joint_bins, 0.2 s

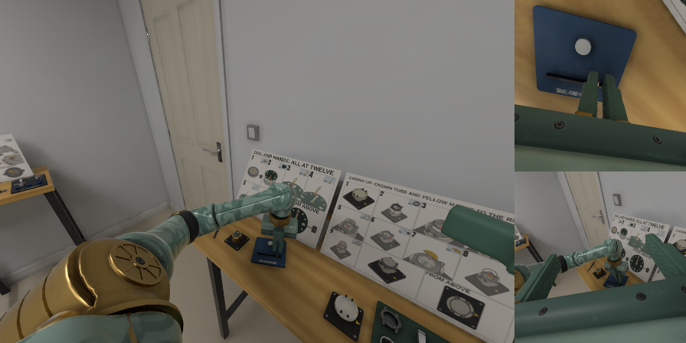R joints 83 32 -42 142 -134 64 26, 333 30 1331, 31 95 -7, 95 -31 -1, 110. L joints 41 53 -32 104 111 -132 120, 449 355 915, -1 0 -100, 64 -77 0, 8. Torso joints 339. Base. Camera 124 71 1408, 57 70 -43, 77 -64 0

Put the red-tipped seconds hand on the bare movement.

128 128 128 128 128 128 128 255 128 128 128 128 128 128 128 21 128 128 128 128
